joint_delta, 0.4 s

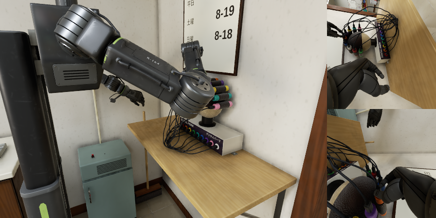R joints 52 29 -49 109 51 -63 -44, 575 -2 313, 68 0 -74, -1 100 0, 1, tips 16 31 104, 14 50 105, 6 38 53, -8 36 47, -18 35 42. L joints -11 76 -37 141 -15 -52 24, 385 287 155, 52 44 -73, -64 77 0, 10, tips 13 -23 105, 13 -55 105, 5 -37 62, -8 -34 56, -18 -33 50. Torso joints 882. Base. Camera 45 -703 444, 43 86 -29, 89 -45 -2

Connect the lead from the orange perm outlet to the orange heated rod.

R490516504555482479535504t499497500i500503500m500500500r500500500l500500500 L490507502508487496512499t500500500i500500500m500501500r500500500l500500499 B502501502
